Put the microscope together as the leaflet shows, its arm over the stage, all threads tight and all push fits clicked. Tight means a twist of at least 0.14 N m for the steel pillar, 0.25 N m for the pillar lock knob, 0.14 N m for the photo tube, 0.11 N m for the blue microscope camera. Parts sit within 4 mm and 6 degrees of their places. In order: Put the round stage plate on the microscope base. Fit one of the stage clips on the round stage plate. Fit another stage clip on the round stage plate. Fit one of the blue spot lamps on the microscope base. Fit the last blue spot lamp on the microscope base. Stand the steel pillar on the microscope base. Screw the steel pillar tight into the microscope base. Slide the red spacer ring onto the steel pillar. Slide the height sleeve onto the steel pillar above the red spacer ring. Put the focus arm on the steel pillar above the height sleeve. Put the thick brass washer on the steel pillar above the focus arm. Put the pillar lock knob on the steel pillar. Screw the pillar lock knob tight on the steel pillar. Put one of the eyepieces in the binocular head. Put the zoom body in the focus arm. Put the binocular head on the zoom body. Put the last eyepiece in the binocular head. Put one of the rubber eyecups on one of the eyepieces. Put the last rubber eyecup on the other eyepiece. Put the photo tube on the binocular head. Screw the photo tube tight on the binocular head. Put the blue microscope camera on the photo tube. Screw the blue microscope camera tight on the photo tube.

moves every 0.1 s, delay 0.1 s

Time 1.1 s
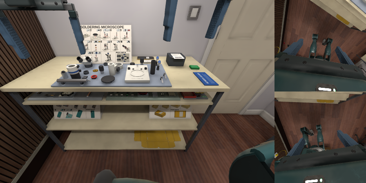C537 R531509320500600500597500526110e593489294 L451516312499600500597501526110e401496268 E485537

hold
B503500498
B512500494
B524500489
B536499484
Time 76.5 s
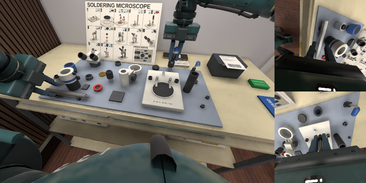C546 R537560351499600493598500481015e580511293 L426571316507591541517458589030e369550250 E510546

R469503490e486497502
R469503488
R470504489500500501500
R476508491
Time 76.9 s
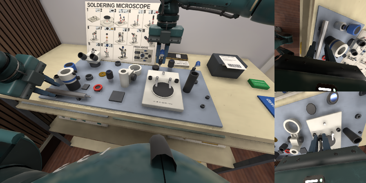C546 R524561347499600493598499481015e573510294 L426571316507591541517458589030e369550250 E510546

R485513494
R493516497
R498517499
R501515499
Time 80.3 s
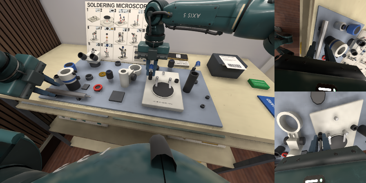C546 R516574344499600492598500481015e571515297 L426571317507591541517458589030e369550250 E510546

R499502500
R499502500
R499503500
R499503500
R499504500
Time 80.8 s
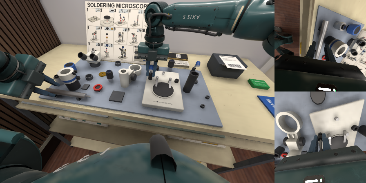C546 R516575344499600492598500481015e571515297 L426571317507591541517458589030e369550250 E510546

hold
R499504500
R500505500
hold
R500506499
R500506499499500500500
R500500501500500500500
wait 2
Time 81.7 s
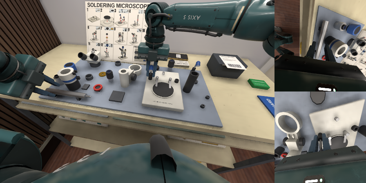C546 R516575344499600492598500481015e572515297 L426571317507591541517458589030e369550250 E510546

hold
hold
R500500500500500500515
R500500500500500500508
hold
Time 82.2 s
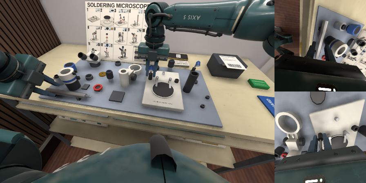C546 R516575344499600492598500481023e572516297 L426571317507591541517458589030e369550250 E510546

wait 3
R500496500
R500491501500500500505
R501485502
R501481503
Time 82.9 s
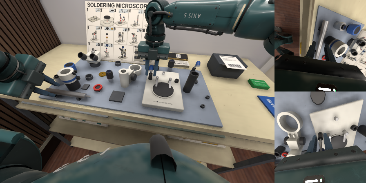C546 R516573344498600492598500481025e572515297 L426571317507591541517458589030e369550250 E510546

R501477506
R502475509
R506475511
R511477512
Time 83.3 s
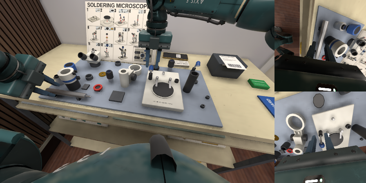C546 R517563346498600492598500481028e569512296 L426571317507591541517458589030e369550250 E510546

R518484512501500500500
R526490511502500499500
R532496509502500499500
R534499508502500500500
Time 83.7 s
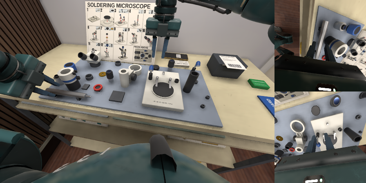C546 R524556351499600494598500481028e570510295 L426571317507591541517458589030e369550250 E510546

R534499507502500500500
R534497506e518496494
R533497506502500499500
R533499507
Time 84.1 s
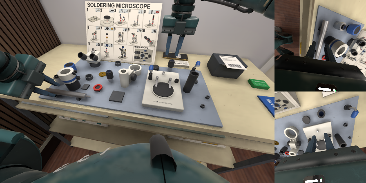C546 R539555354499600496598500481028e578510293 L426571317507591541517458589030e369550250 E510546

R534499507502500499500
R534498507
R533500507501500500500
R532505507501500500500
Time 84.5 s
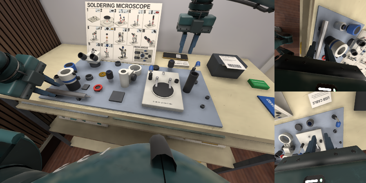C546 R553554357500600499598500481028e585510291 L426571316507591541517458589030e369550250 E510546

R532508508
R531511508
R525516507
R518521505
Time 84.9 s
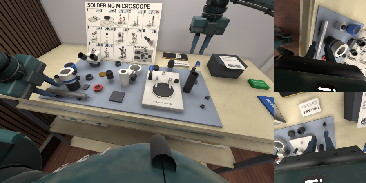C546 R567558361500600500598500481028e590513290 L426571317507591541517458589030e369550250 E510546

R510525503
R503527501
R500525500
R500521499
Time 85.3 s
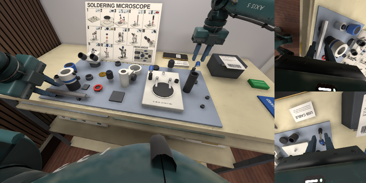C546 R572568362500600500598500481028e593518290 L426571317507591541517458589030e369550250 E510546

R499516500
R499511501
R499506501
hold
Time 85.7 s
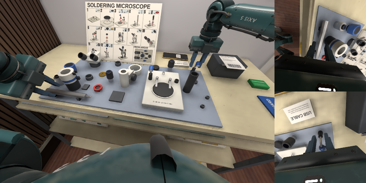C546 R572575362500600500598500481028e595522290 L426571317507591541517458589030e369550250 E510546

hold
hold
R500503499
R500507499
R500510499
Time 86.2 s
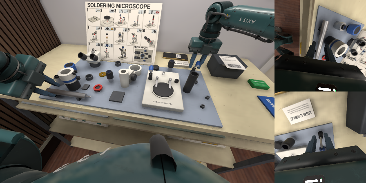C546 R572576362500600500598500481028e595522290 L426571317507591541517458589030e369550250 E510546

R500510499
hold
hold
R500500500
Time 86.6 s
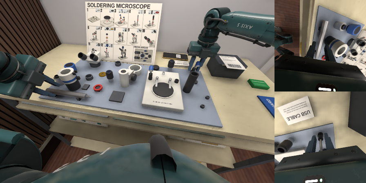C546 R572580362500600500598500481028e596524290 L426571317507591541517458589030e369550250 E510546

hold
R500500500500499500472
hold
hold
hold
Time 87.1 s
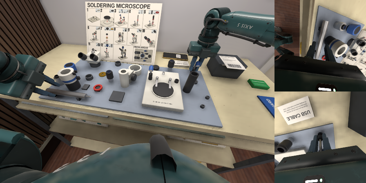C546 R572580362500600500598500482015e596524290 L426571317507591541517458589030e369550250 E510546

hold
hold
R500496500e498494499
R499492499
R500489499
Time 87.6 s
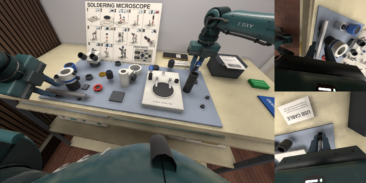C546 R572579362500600500598500482015e595523290 L426571316507591541517458589030e369550250 E510546

R500490499
R500493500
hold
hold
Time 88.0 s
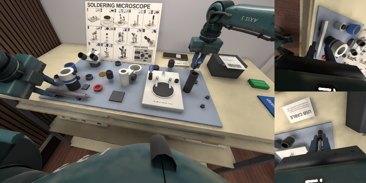C546 R572575362500600500598500482015e595520290 L426571317507591541517458589030e369550250 E510546

hold
R500495500
R501490499
R500485499
R499483498
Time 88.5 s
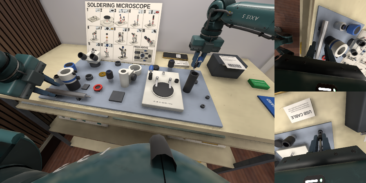C546 R572573362500600500598500482015e595520290 L426571316507591541517458589030e369550250 E510546

R494481496
R489482492499501500500
R481486487498501500500
R474490484497500500500
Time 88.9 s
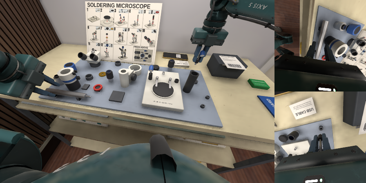C546 R570566360500600500598500482015e594516289 L426571317507591541517458589030e369550250 E510546

R472492482496500500500
R472494482497500501500
R473495482497500501500
R475497481497500501500
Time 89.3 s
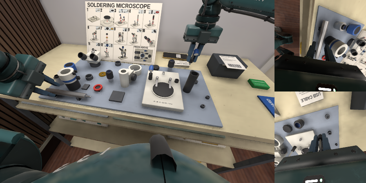C546 R558562352500600495598499481015e593513288 L426571317507591541517458589030e369550250 E510546

R476500478
R479504476e505493494
R484508479
R488512484
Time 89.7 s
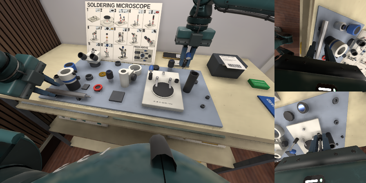C546 R548562343499600493598499481015e594510287 L426571316507591541517458589030e369550250 E510546

R493516491
R497517497
R499515500
R500511500
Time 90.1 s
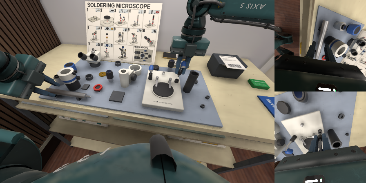C546 R544568338499600493598500481015e595512286 L426571317507591541517458589030e369550250 E510546

R501506500
hold
hold
hold
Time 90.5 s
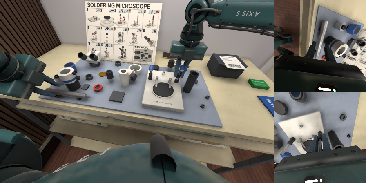C546 R544571338499600493598500481015e596513287 L426571317507591541517458589030e369550250 E510546

hold
R499501499
hold
R500501499
R500501499
R500502499
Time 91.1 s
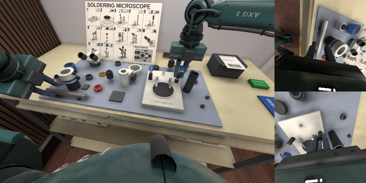C546 R544572338499600493598500481015e596513287 L426571317507591541517458589030e369550250 E510546

R499502500
hold
R499502499
R499503499
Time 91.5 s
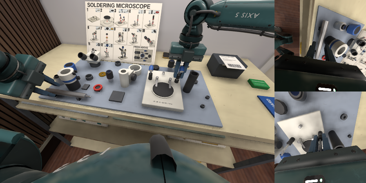C546 R544572338499600493598500481015e596513287 L426571317507591541517458589030e369550250 E510546

R500500500
hold
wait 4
R499500499
hold
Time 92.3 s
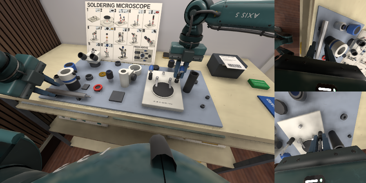C546 R544572338499600493598500481015e596514287 L426571317507591541517458589030e369550250 E510546

hold
R499501500
hold
R499502500
R499503499
R500500500
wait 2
